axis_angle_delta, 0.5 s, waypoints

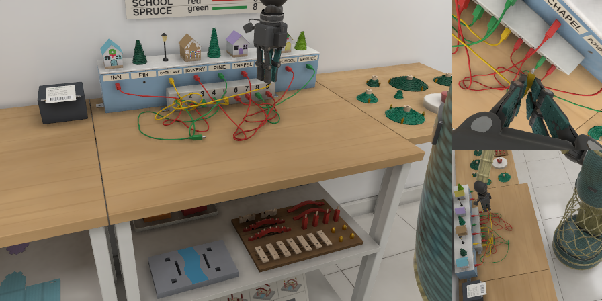R 633 -572 913, 0 1 -100, -37 -93 -1, 11. Camera 226 452 1299, 40 -76 -51, -88 -48 2

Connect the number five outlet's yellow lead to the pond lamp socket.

position: 0.4 -7.7 -1.3; rotation: -0.04 0.03 -1.00 20.2; gripper: 0.0
